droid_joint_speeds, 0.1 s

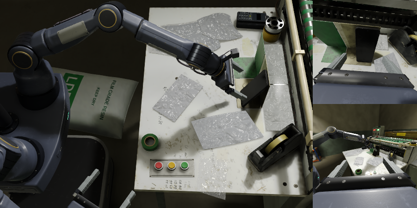R joints 33 16 -13 108 69 90 40, 429 -287 275, 50 86 -7, 87 -50 5, 110. L joints 2 68 21 45 113 -36 37, 818 158 114, 71 2 -71, 3 -100 0, 110. Torso joints 441. Camera 615 -605 1232, -7 51 -86, 100 5 -5

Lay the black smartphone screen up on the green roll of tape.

[0.00, 0.00, 0.00, 0.00, 0.00, 0.00, 0.00, 0.00, 0.00, 0.36, 0.16, -0.58, 0.10, -0.11, -0.38, 0.00, 0.000]
